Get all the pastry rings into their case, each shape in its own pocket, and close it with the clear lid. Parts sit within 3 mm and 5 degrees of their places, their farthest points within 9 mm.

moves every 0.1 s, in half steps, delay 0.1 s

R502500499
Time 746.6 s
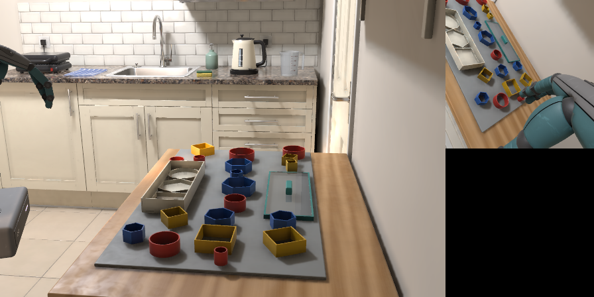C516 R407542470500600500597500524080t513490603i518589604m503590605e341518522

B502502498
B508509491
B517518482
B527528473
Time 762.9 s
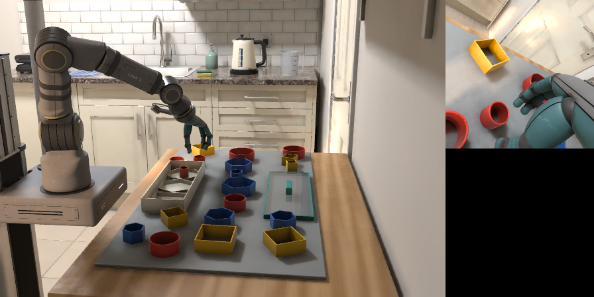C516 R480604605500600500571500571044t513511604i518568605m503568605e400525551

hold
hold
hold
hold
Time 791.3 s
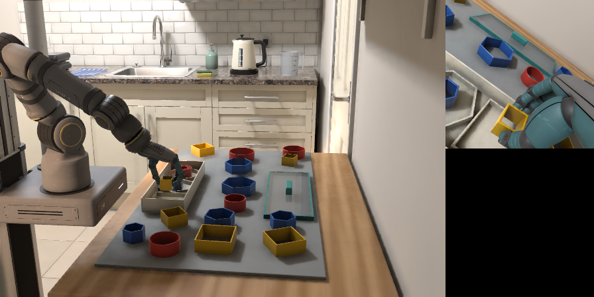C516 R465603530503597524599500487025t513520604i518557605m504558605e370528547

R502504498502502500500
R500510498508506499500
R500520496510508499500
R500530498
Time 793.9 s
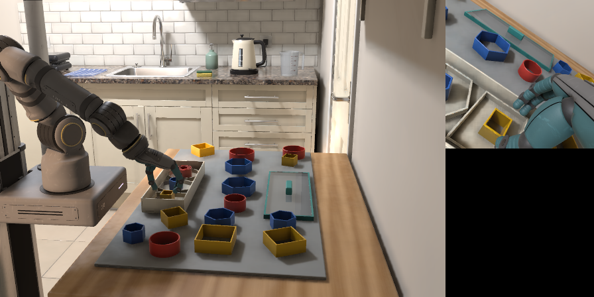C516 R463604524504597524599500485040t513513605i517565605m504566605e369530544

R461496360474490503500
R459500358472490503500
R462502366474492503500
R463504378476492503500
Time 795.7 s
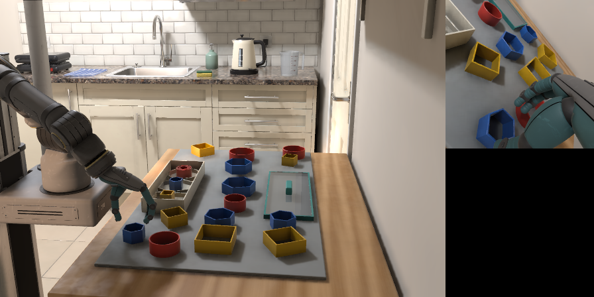C516 R451606485500600500600500494049t513508605i518570605m504570605e368539533

R502522500
R500530500
R500532500
R502528502
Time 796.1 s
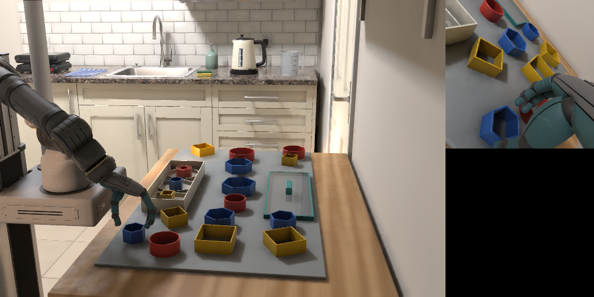C516 R451609485500600500600500493050t513508605i518570605m504571605e368540533

R502522502
R502514500
hold
hold
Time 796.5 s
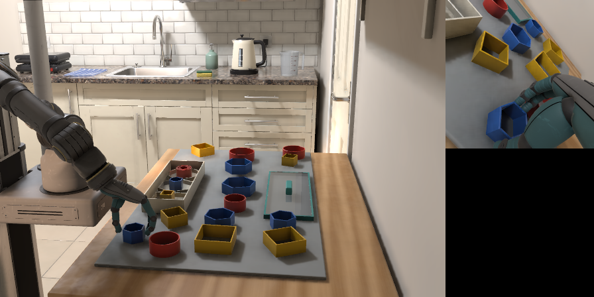C516 R451612485500600500600500494050t513508605i518570605m504571605e369541531

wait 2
Rt500505500i500494500m500495500
hold
Rt500505500m500495500
Rt500501500i500499500m500499500
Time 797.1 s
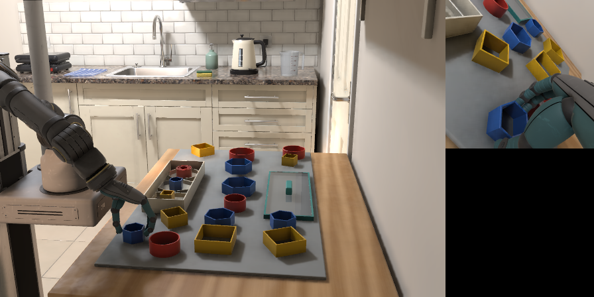C516 R451613485500600500600500493042t513512605i517566605m504567605e369541531

Rt500505499i500497500m500498499
Rt500509499i500495500m500498499
R502486502
R502462502i500494499m500497499
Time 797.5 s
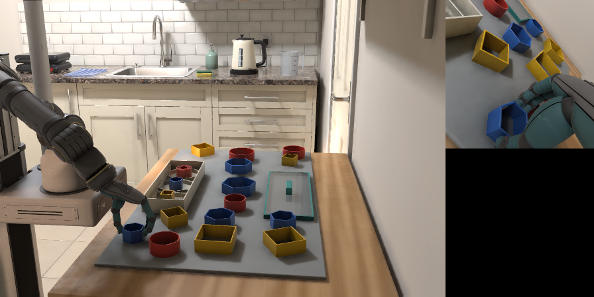C516 R451613485500600500600500493039t513514604i518565605m504565605e369541531

R504438514500492502500t501508499m500496500
R508420533500480502500
R516426565500466500500
R524446596500458500500e488490518
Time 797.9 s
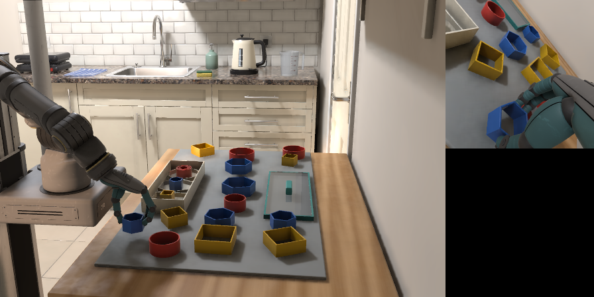C516 R452604487500600500600500498038t513514604i518564605m504565605e368538535

R530472619500452500500
R532488631500448500500
R532496635500448500500
R533498637502446500500
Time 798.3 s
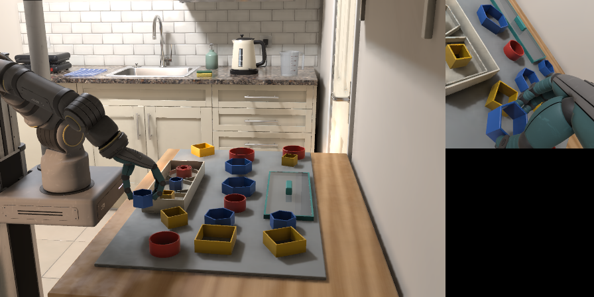C516 R456599502500600500598500519038t513514604i518564605m504565605e367537536

R533500637502448500500
R535500639502446500500
R535500639502448500500
R533500639502448500500
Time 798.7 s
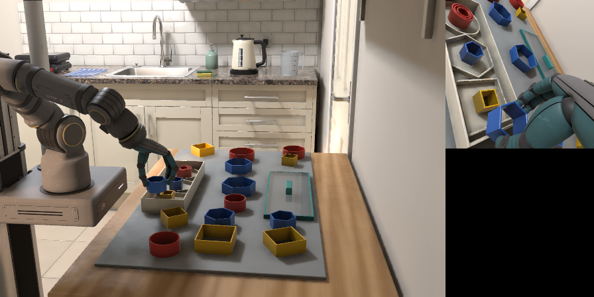C516 R460599522500600500589500546038t513514604i518564605m504565605e368537536

R530502633502450500500
R529504625500452500500
R525510608500458500500
R520518582500464500500
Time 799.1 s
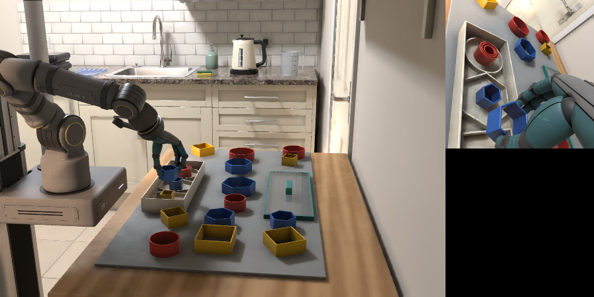C516 R466599545500600500572500570038t513514604i518564605m504565605e374537534

R515520555502476500500
R507516527502486500500
hold
hold
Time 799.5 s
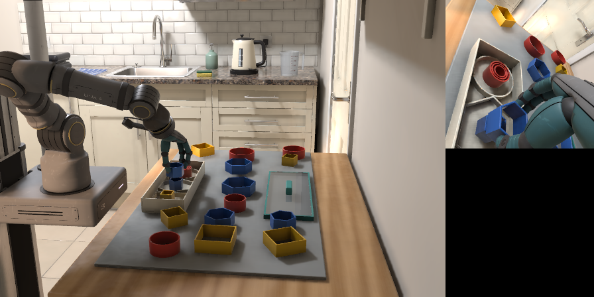C516 R468602554500600501562500579038t513514604i518564605m504565605e378538532

hold
hold
R502506502
R502514502
R502526504500502500500
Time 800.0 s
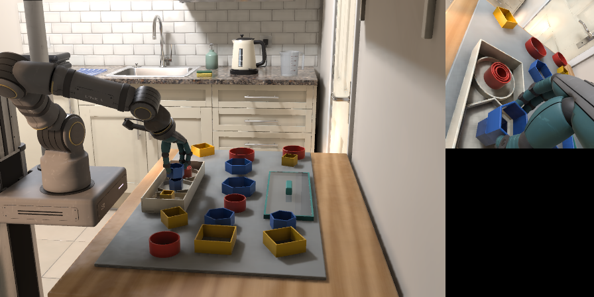C516 R468602554500600501561500579038t513514604i518564605m504565605e378538531

R502536502
R502542502
R502542500
R502534500
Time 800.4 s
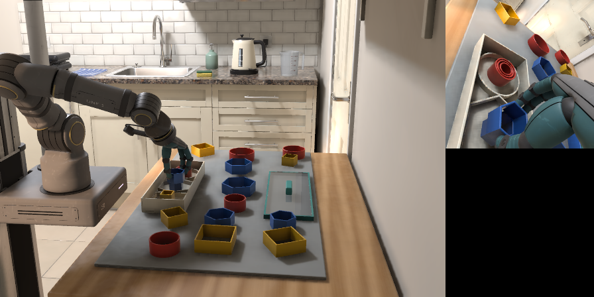C516 R468607555500600501562499578038t513514604i518564605m504565605e380539530

R500524500
R500514500
hold
hold
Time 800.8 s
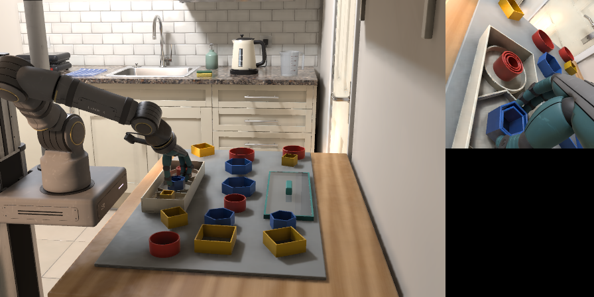C516 R468611555500600501562500578038t513514604i518564605m504565605e380540529

hold
Rt500506499i500496499m500498499
R502500500500498500500t500502500i500499500m500499500
Rt500499500i500501500m500501500
Rt500499500i500501500m500501500
R502498500t500498500i500502500m500502500
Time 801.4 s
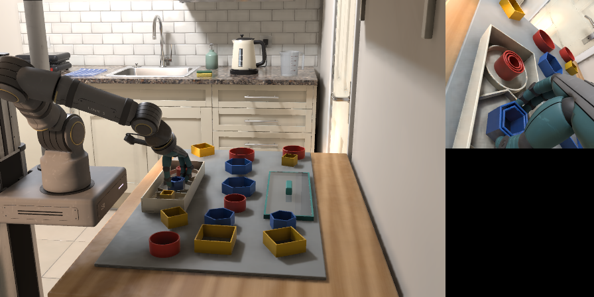C516 R468611555500600501562499579040t513512604i518565605m504566605e380540529

R502490500t500498500i500503500m500503500
R502468500t500494500i500506500m500506500
R511448505i500506500m500506500
R539448525495498495500
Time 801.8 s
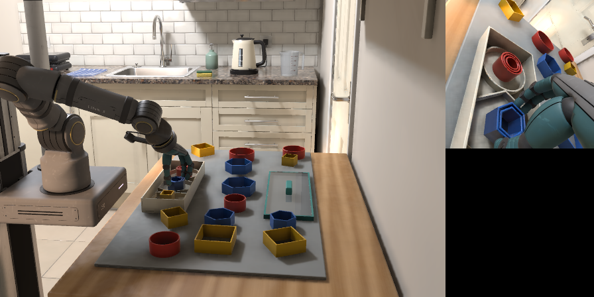C516 R468608554500600501561499579050t513508605i518570605m504571605e380539530

R577462551493494491500
R607480572488492487500
R623490582488492485500
R627496585488492483500
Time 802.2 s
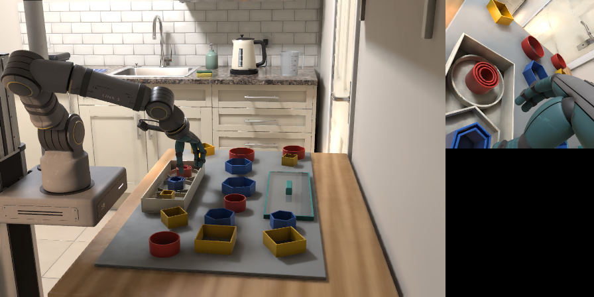C516 R479603561504600497559500581053t513506604i518572605m504572605e387537531

R629498587490492481500
R631500587490492481500
R631500587490492481500
R631500587488492481500
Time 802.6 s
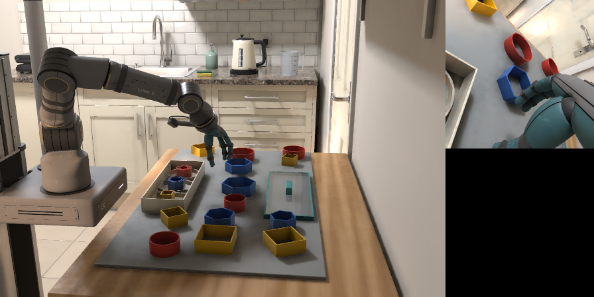C516 R501603576514599491555500583053t513506604i518572605m504573605e409537537

R631500587488492481500
R631500587488492481500
R631500587489492479500
R631502587489492479500
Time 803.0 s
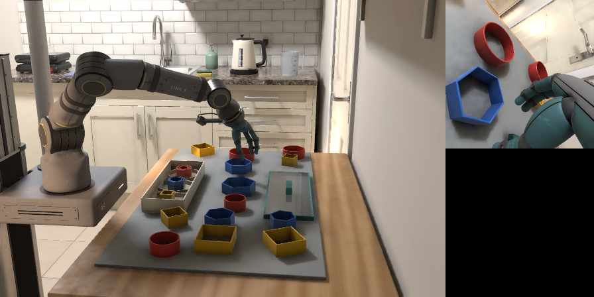C516 R521603588523596486552500586053t513506604i518572605m504573605e427541546

R629502585489492479500
R622504580490492481500
R610506573492494483500
R588514558492494487500
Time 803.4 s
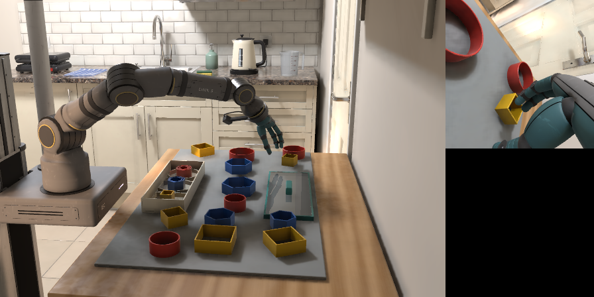C516 R540603601532593483548500588053t513506604i518572605m504573605e441551559

R566518542495496489500
R539518523
hold
hold
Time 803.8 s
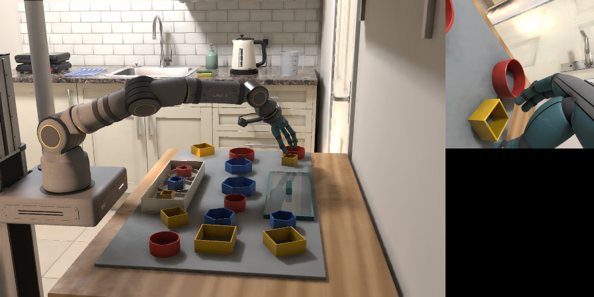C516 R549605606537591481546500589053t513506604i518572605m504573605e447558567

R502500500
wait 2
R500510498t500503500i500497500m500497500
R498522500498498500500t500504500m500499500
R498532500t500509500i500494500m500497500
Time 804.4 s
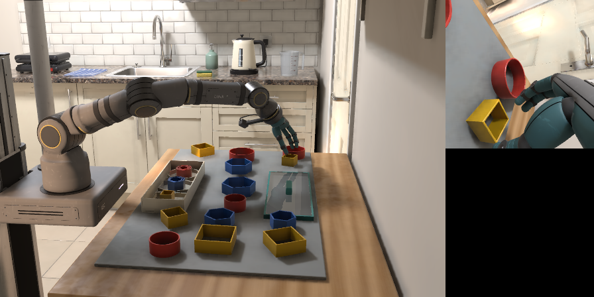C516 R549606607537591481546500589053t513506604i518572605m504572605e447558567

R498536500t500502500i500499500m500499500
R500530498m500498500
R500524498
hold
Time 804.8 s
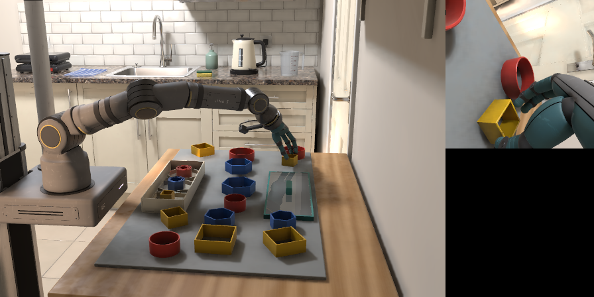C516 R549611607537591480546501589046t513511604i518569605m504570605e448560566

Rt500499500
hold
hold
hold
hold
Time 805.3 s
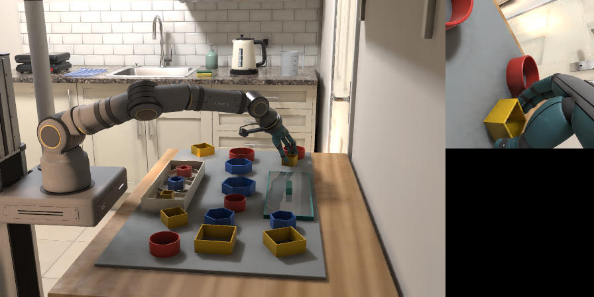C516 R549613607537591480545501589046t513510604i518569605m504569605e448560566

R498498498
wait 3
Rt500503500i500497500m500497500
Rt500505500i500495500m500495500
Rm500495500
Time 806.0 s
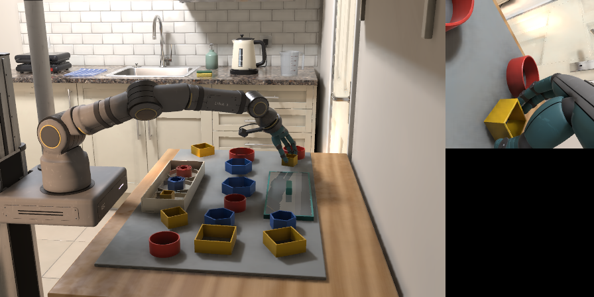C516 R549613607537591480545501589043t513512604i518567605m504567605e448560566

Rt500505500i500495500m500495500
Rt500501500i500499500m500499500
Rt500505499i500497500m500498499
R500494498t500508499i500496500m500498499
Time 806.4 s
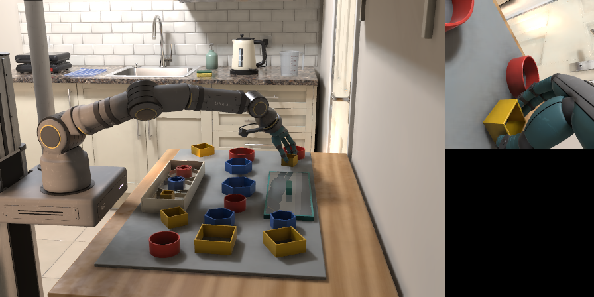C516 R549613607537591480545501589037t513514605i518564605m504564605e448560566

R500472498
R495446495t500507499i500494499m500496499
R478424481500498500500t500507499
R455418459502494500500
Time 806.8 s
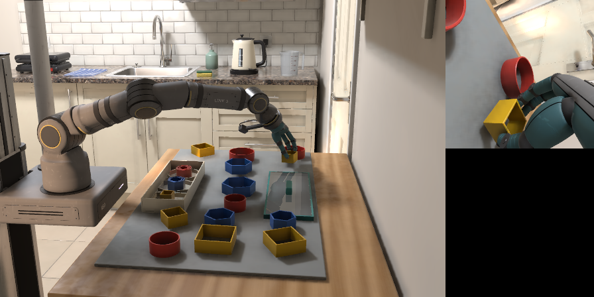C516 R549608606537591480545500589034t513516604i518563605m504563605e448559566

R427436432500490500500t501508499e437432415
R405460413500488500500
R392482402500488500500
R383494397500486500500
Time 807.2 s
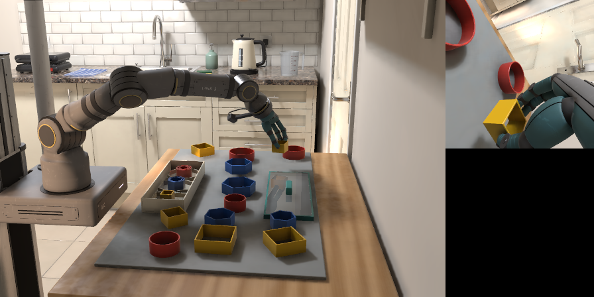C516 R538599597539590482541500591034t513516604i518562605m504563605e440550557

R383498395500486502500
R380500394500486502500
R382500393500488502500
R382502393500488502500
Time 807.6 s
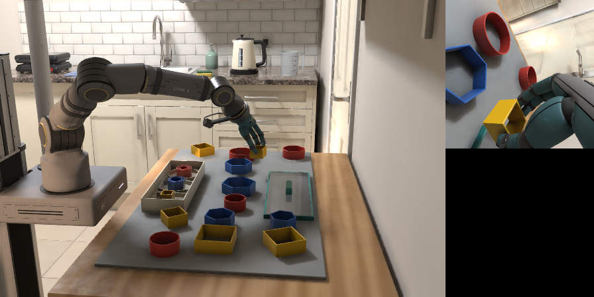C516 R519598579540590485534500594034t513516604i518562605m504563605e420542538

R383500395500486502500
R383500395500486502500
R383500395500486502500
R383500395500486502500e377532450
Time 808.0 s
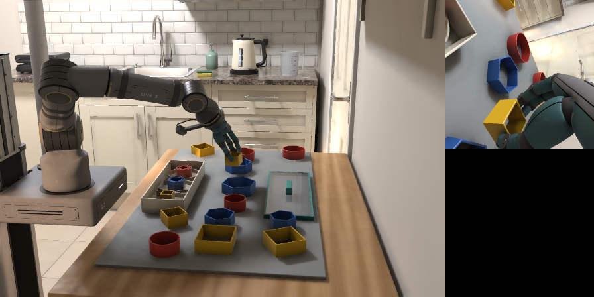C516 R501599564541591488528500596034t513516604i518562605m504563605e402543528

R382500393500486500500
R384500393500486500500
R384498393500488500500
R385500395500488502500
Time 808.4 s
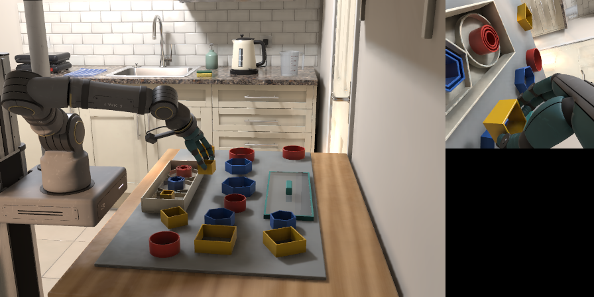C516 R486599550542590490522500598034t513516604i518562605m504563605e388547523

R392502402500488502500
R403506411500488502500
R423514431
R445522448500494500500
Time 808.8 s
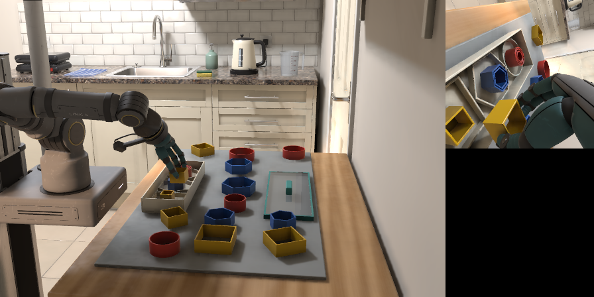C516 R469599536542591493516500599034t513516604i518562605m504563605e372552522

R468520470500496502500
hold
hold
hold
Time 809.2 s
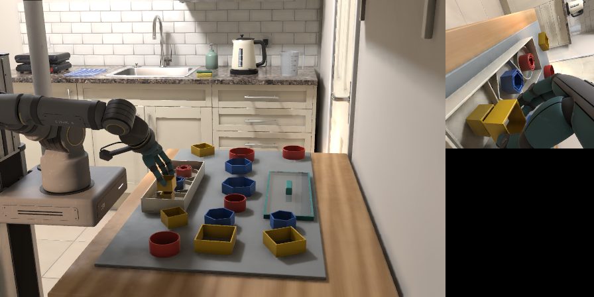C516 R464602531542591494514500599034t513516604i518562605m504563605e367555522

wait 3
R502500500
R504502502
hold
Rm500498500
R502500500
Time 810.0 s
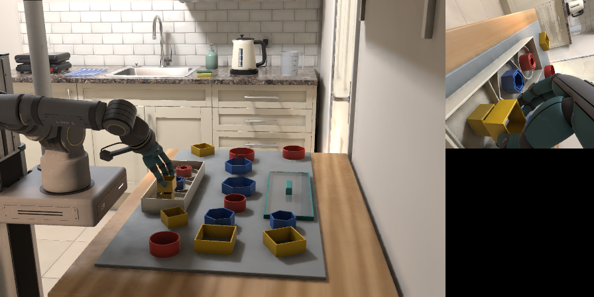C516 R464602531541591494514500599034t513516604i518562605m504563605e368555522

hold
hold
R500506502
R500514504498498502500
R500524504
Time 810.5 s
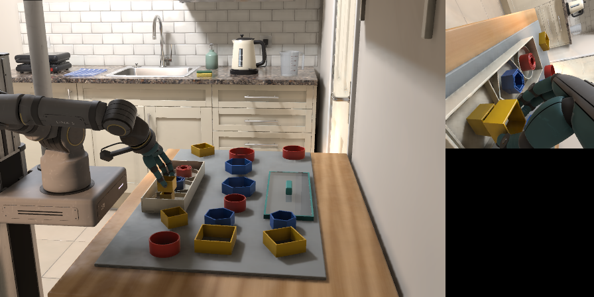C516 R464602531541591494514500599034t513516604i518562605m504563605e368556522

R502532502
R502540500500498502500
R502540500
R502534500
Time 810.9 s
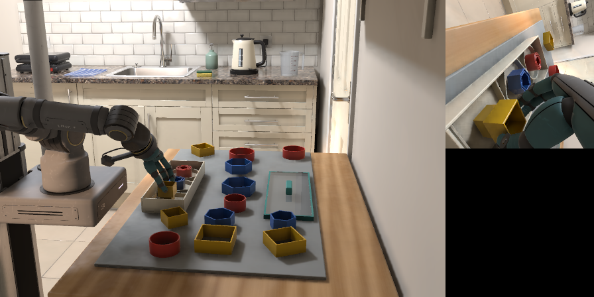C516 R464606531541591494513501599034t513516604i518562605m504563605e368556521

R502524502500498500500
hold
hold
R500502500
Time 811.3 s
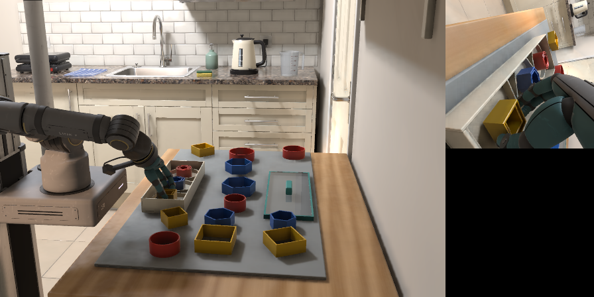C516 R464611531540591494512501599034t513516604i518562605m504563605e369558520

hold
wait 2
Rt500506499i500496500
R502500500500502500500t500502500i500499500m500499500
Rt500499500i500501500m500501500
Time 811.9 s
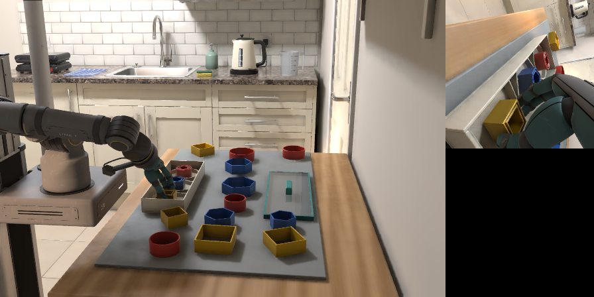C516 R464611531540591494512501599034t513516604i518563605m504563605e369558520

Rt500499500i500501500m500502500
R502496500t500498500i500502500m500502500
R502490500t500498500i500503500m500503500
R502468502t500494500i500506500m500506500
R509450505500504502500t500489500i500511500m500510500
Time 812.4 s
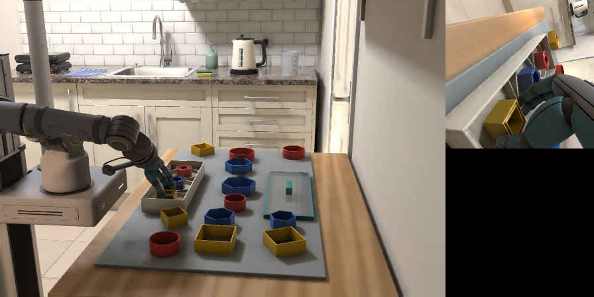C516 R464611531540591494512501599039t513514605i518565605m504565605e368558521

R535450520501516506500i500509500m500509500
R567462538503532510500
R593480551504544514500
R604490560506550515500t500499500
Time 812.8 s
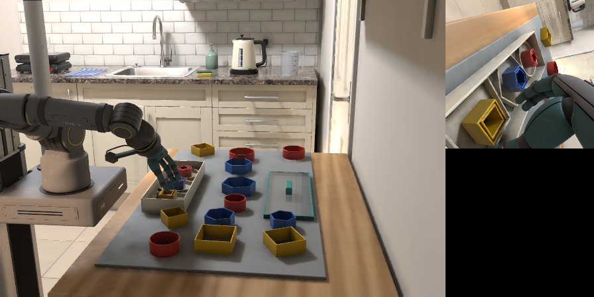C516 R469604534537593491521501598059t513503605i518575605m504575605e374551522

R608496562506550515500
R608498561508552513500
R610498561508552513500
R610498559510552513500
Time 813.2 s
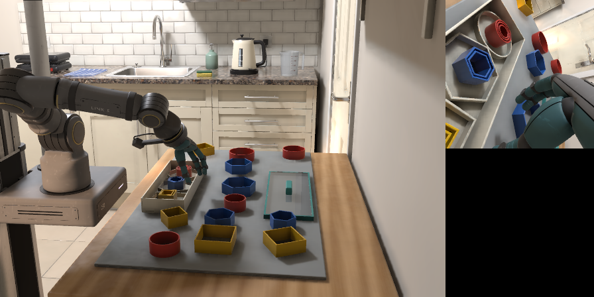C516 R483603542527595486543501590060t513503605i518575605m504576605e385545525

R610498559510552513500
R610498559511552511500
R610498559511552511500
R610498559511552509500
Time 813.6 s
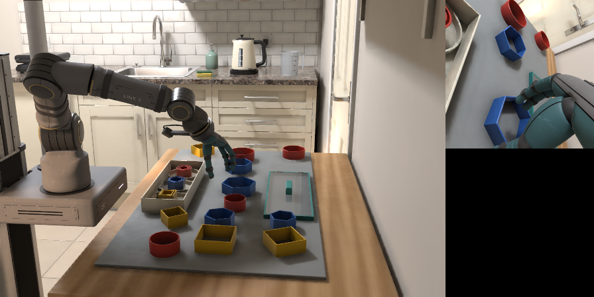C516 R501603552514598486568501573060t513503605i518575605m504576605e405537534

R608498560511552509500
R608498560513552507500
R608498560513552507500
R608498558515552506500
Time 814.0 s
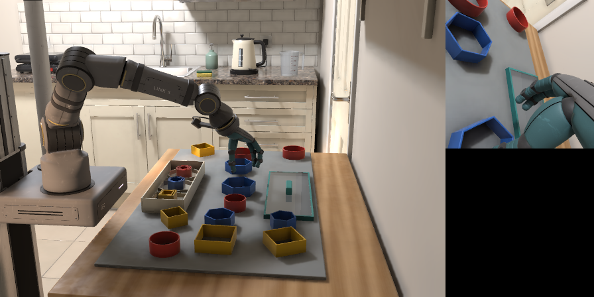C516 R517603561506599489585501553060t513503605i518575605m504576605e420537545

R606500558515552504500
R601500554515550504500
R588502548512544503500
R571502538510534501500
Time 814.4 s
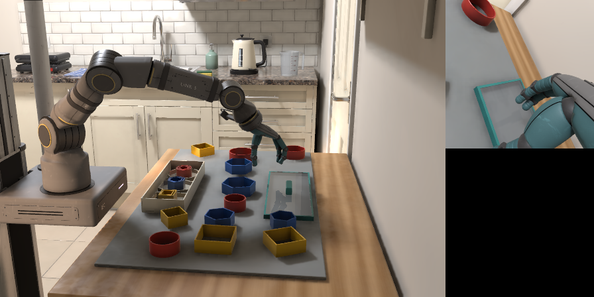C516 R531603569501600496595500532060t513503605i518575605m504576605e430540552

R545502523506522501500
hold
R508500503
hold
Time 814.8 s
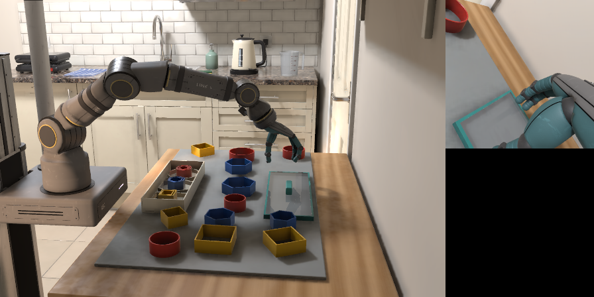C516 R540603574499600500599500517060t513503605i518575605m504576605e437545559

hold
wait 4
R498500496
hold
hold
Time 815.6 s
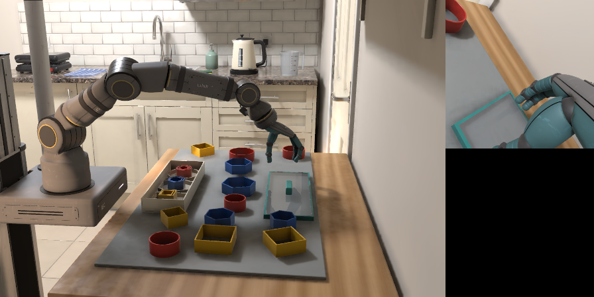C516 R540603574500600500599500517060t513503605i518575605m504576605e437545559

hold
R500498500
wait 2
B500497500
B500489500
B500477500
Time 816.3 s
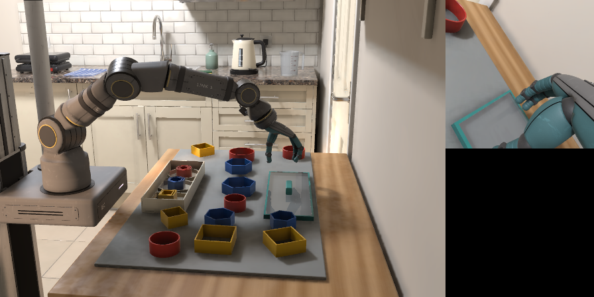C516 R540603573499600500599501517060t513503605i518575605m504576605e437545558

B500464499
B501453499
B501444499
B501436499
